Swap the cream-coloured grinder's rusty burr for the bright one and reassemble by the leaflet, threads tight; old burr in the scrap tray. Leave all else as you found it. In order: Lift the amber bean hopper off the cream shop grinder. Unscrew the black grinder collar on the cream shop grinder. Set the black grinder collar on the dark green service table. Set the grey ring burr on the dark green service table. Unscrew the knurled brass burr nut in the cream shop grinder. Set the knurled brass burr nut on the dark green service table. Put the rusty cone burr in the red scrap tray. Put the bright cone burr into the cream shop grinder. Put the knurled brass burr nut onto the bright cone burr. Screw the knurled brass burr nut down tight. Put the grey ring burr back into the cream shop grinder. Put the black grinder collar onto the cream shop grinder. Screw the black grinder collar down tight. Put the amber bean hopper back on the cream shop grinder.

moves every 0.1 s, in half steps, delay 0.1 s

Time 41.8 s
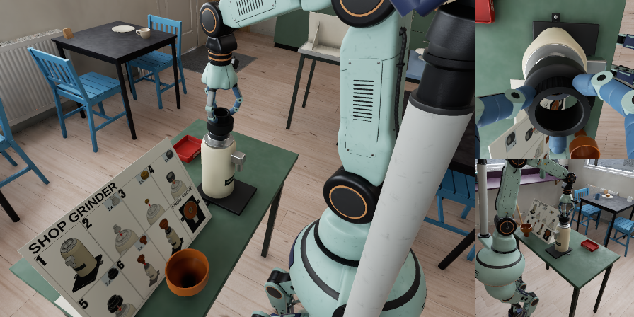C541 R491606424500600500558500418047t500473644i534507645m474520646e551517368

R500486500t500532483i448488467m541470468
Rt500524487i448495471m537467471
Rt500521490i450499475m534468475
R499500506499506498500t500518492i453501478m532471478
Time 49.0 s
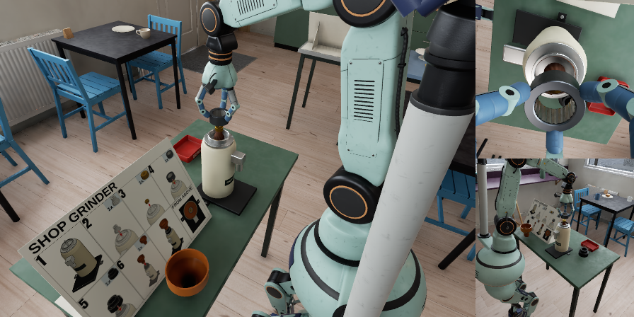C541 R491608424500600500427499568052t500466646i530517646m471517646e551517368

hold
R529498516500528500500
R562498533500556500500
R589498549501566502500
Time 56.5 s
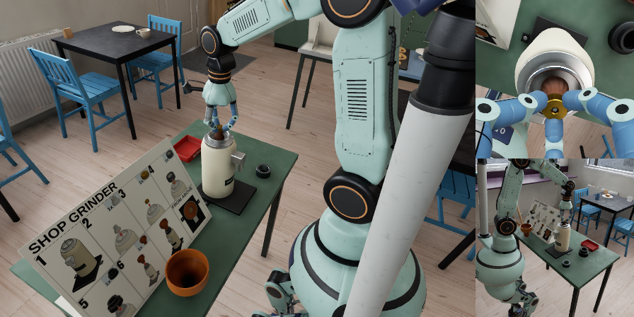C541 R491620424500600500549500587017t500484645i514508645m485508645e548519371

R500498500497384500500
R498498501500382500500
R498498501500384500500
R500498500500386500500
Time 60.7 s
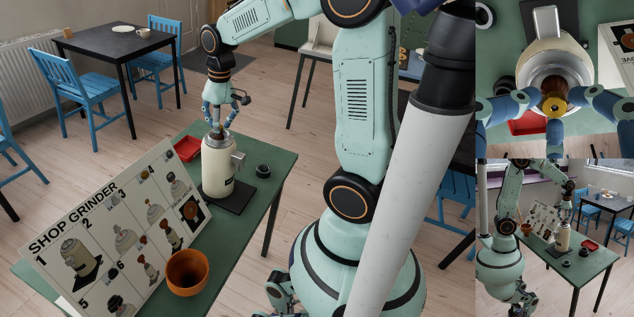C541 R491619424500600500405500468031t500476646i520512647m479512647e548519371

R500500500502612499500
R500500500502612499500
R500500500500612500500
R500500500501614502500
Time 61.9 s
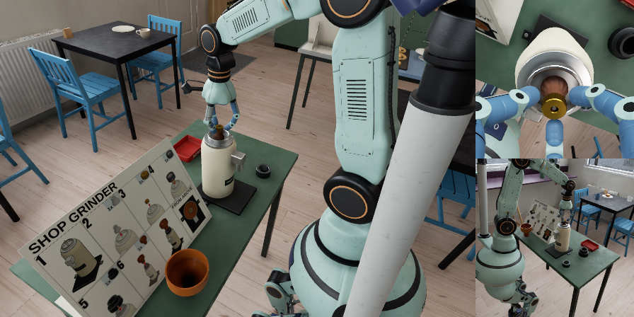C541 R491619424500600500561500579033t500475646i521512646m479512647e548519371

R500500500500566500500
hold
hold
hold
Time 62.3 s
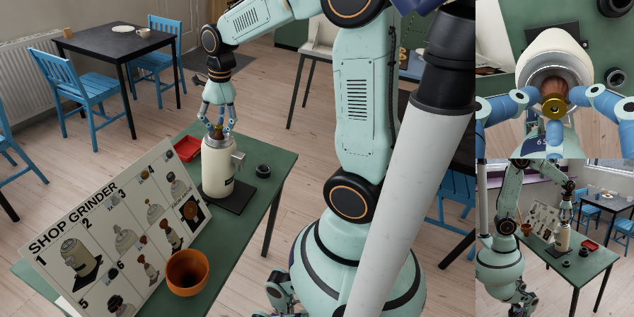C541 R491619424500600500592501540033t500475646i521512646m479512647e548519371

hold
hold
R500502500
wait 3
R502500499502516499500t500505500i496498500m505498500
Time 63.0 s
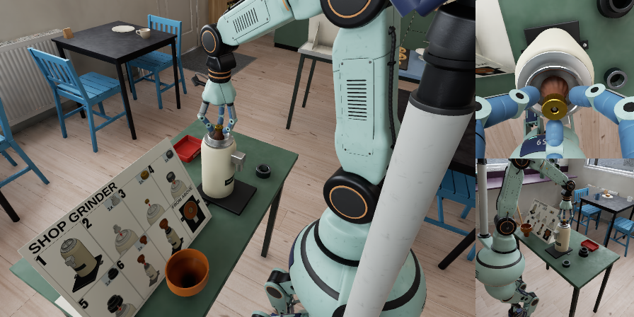C541 R491620424500600500591500540033t500475646i521512646m479512647e548519371

R500500497502530499500
R499500498500524500500i496498500m505497500
Rt500505500i496498500m504497500
R501500502500500500500i496497500m503498500
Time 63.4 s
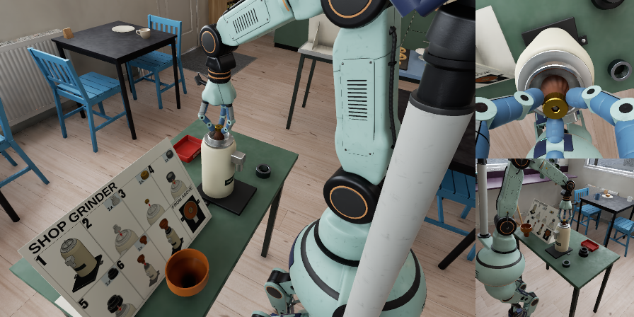C541 R491620424500600500596500527024t500480646i518510647m483510647e548519371

R500500500500490500500t500502499i496497498m505497497
R500500500500466500500t500511494i485491491m517490490
R500500500500440500500t500520488i475486482m526485481
R500500500500416500500t500516491i479488486m522488485
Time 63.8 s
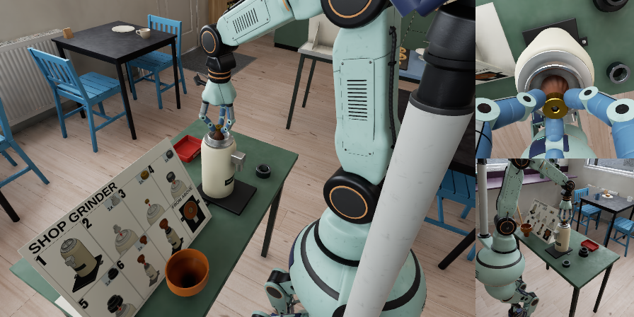C541 R491620424500600500593500537019t500482646i515509646m485508646e548519371

R500498500497400500500t500517491i479487486m524488485
R500498500497392500500t500519489i477484483m527487482
R500498500500390500500t500521488i474483480m529486479
R500498500500390500500t500522487i473482479m531485477
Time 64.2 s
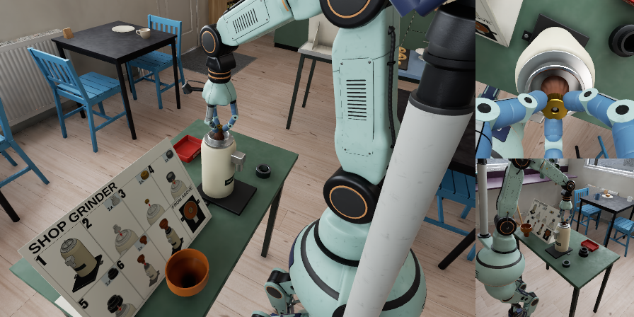C541 R491620424500600500546500589017t500484645i514509645m485507646e548519371

R500498500498392501500
R500498500498390501500
R500498500500390500500
R499498498500392500500
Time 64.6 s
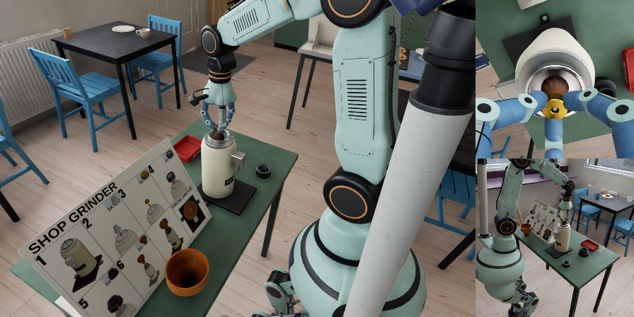C541 R491620424499600500466500594017t500484645i514509645m485507646e548519371

R500498500499392498500
R500498500499390498500
R499498498500390500500
R500496500498390501500
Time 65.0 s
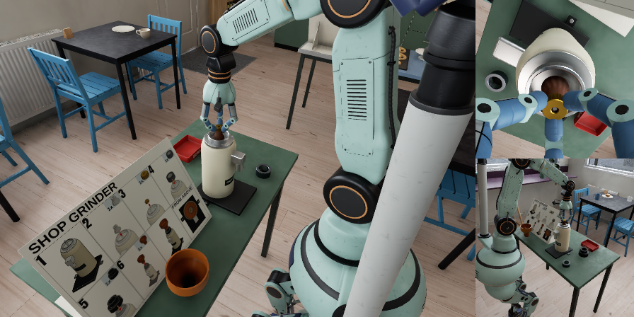C541 R491620424500600500408500539017t500484645i514509645m485507646e548519371

R500496500497392500500
R500498500499392498500
R500498500500390500500i474481480m531486478
R500496500500392500500
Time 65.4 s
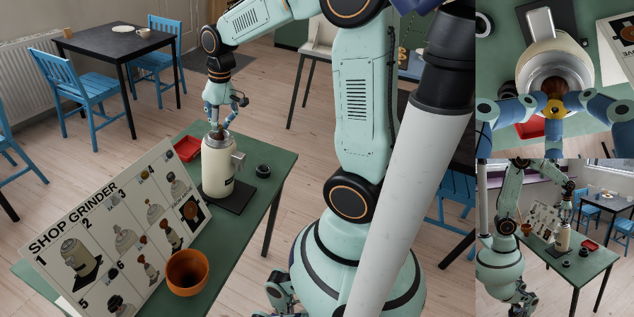C541 R491620424500600500409500458017t500484645i514509645m486507646e548519371

R500496500500392500500
R502498499500392500500
R502498499500392500500i472482479
R502496499499390498500
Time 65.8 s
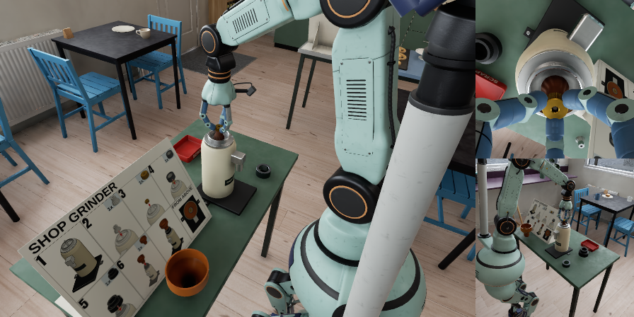C541 R491620424500600500468500405017t500484645i515508645m486508646e548519371

R500496500499394498500
R500498500498410501500
R502498499498432501500
R500498500500462500500
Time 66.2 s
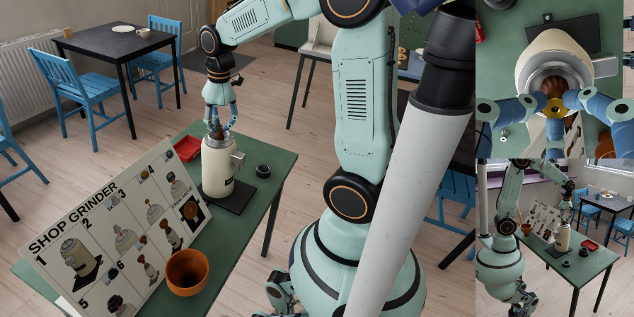C541 R491620424500600500544500410017t500484645i515508646m487508646e548519371

R500498500
R500498500500498500500t500520488i474484481m527486481
Rt500515492i480487487m521490487
hold
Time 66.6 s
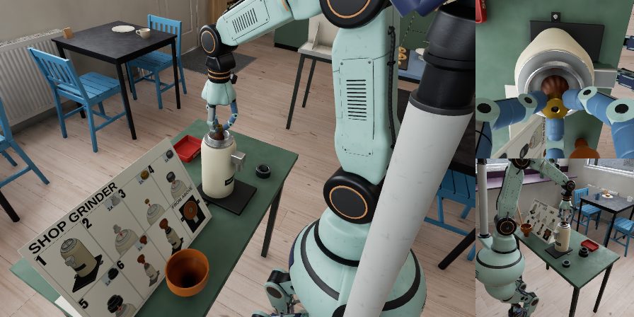C541 R491620424500600500558500419017t500484645i515508646m486508646e548519371

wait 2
R500498500500502500500t500508496i489493494m511494494
R500498500500510500500t500501500i499500500m501500500
R501498502500530500500t500498500i502501500m498501500
R501498502502552499500t500496500i503502500m497502500
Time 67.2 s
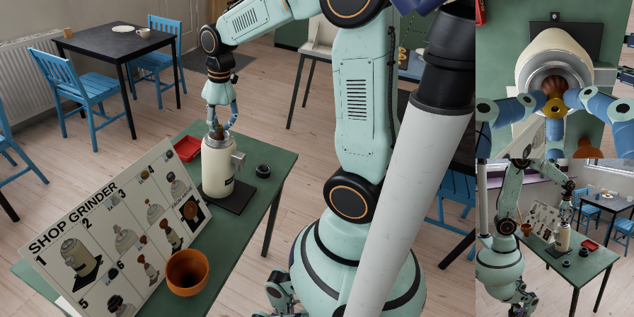C541 R491620424500600500553500415020t500482646i517509646m485509646e548519371

R502500499502580499500m497501499
R499500498501602502500i502501500
R500500500501610502500t500499500i502501500m497501500
R500500500500612500500t500498500i502501500
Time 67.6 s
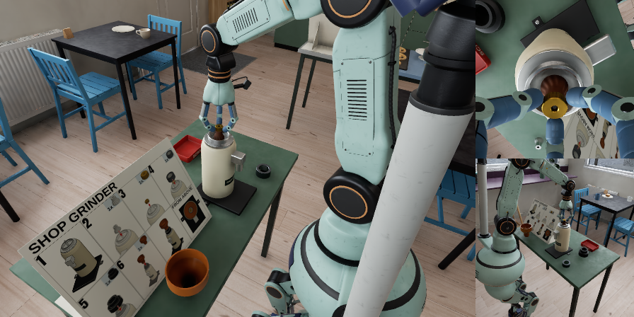C541 R491619424500600500491500400027t500479646i519510646m482511646e548519371

R500500500500612500500t500498501m497501501
R500500500502612499500t500498501i501501501
R500500500502612499500
R500500500500612500500t500499500m499501500
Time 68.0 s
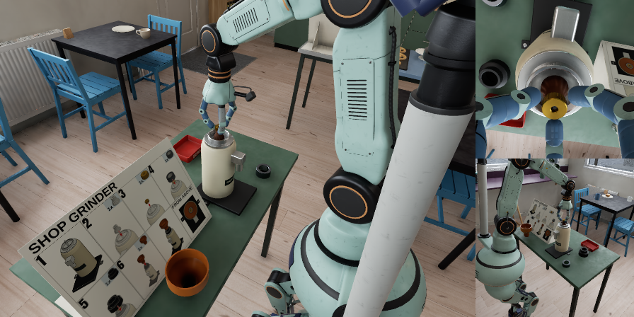C541 R491619424500600500419500441031t500476646i521511647m479512646e548519371

R500500500500612500500
R500500500500612500500
R500500500501612502500
R500500500501612502500
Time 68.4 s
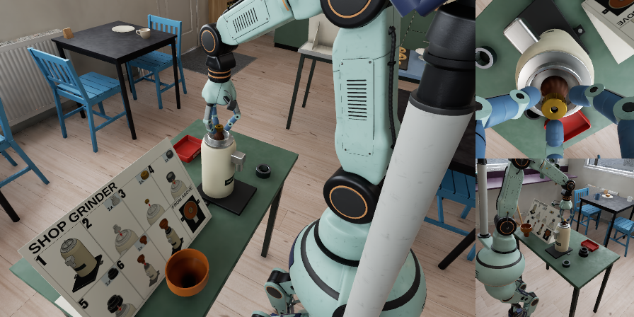C541 R491619424500600500402500521033t500476646i521512647m479512646e548519371

R500500500500612500500
R500500500500612500500
R500500500502612499500
R500500500502612499500
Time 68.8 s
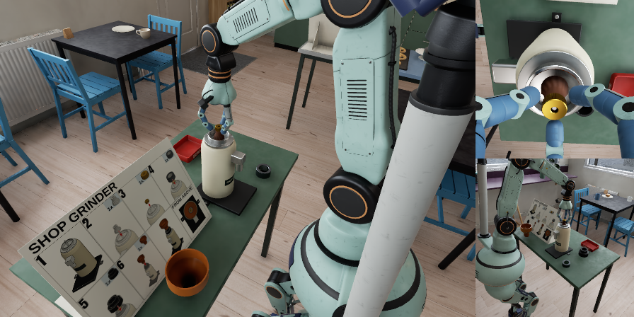C541 R491619424500600500451500587033t500476646i521512647m479512646e548519371

R500500500500612500500
R500500500501612502500
R500500500501612502500
R500500500500612500500
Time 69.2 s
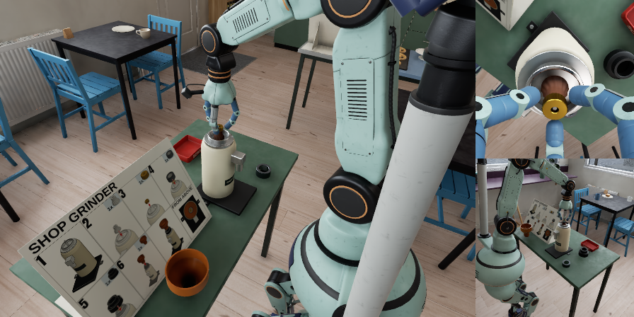C541 R491619424500600500533500594033t500476646i521512647m479512646e548519371

R500500500500612500500
R500500500502604499500
R500500500502566499500
R500500500500524500500
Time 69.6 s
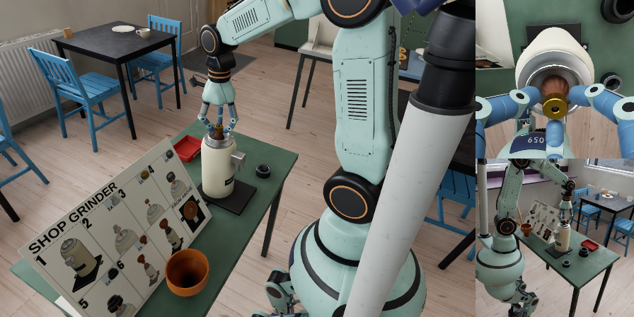C541 R491619424500600500590500544033t500476646i521512647m479512646e548519371

hold
hold
R500500500500514500500t500504500i495497499m504498500
R501500502500528500500
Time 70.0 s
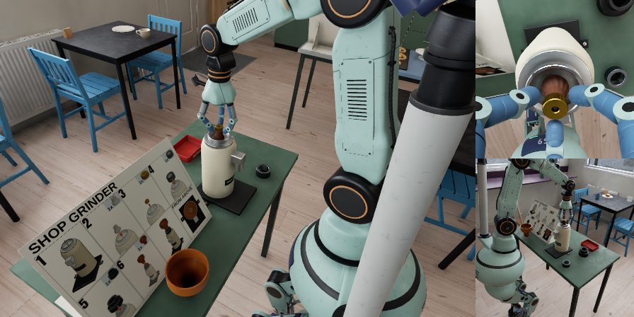C541 R491619424500600500593500538033t500476646i521512647m479512646e548519371

R501500502500522500500t500504500i495498500m504498500
R500500500502510499500t500504500i496498500m504498500
R500500500502500499500t500504500m504498500
R500500500500490500500t500501500m501499500
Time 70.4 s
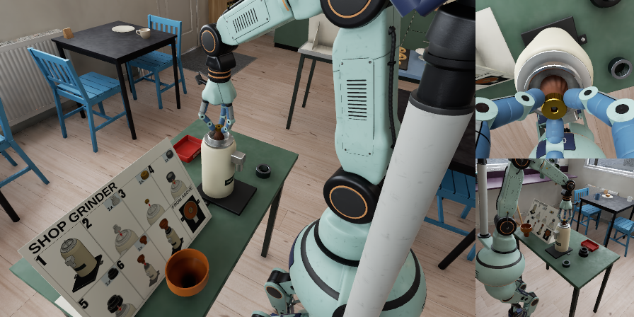C541 R491619424500600500597499525022t500481646i516509647m483510647e548519371

R500500500498466501500t500508496i488493494m510494494
R500500500498440501500t500516491i479487486m520488487
R500500500500416500500t500521488i473484480m527485481
R502498499500398500500t500521488i473484480m527485481
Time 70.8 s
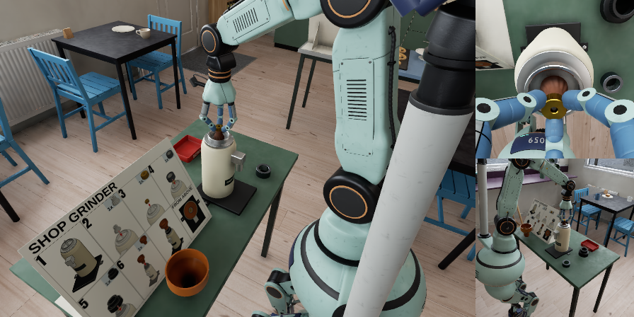C541 R491620424500600500583500555018t500483646i514508646m485508646e548519371

R502498499500392500500t500523486i471483477m529484478
R500498500498390501500
R502498499497390500500m529485479
R502498499500390500500i471482477
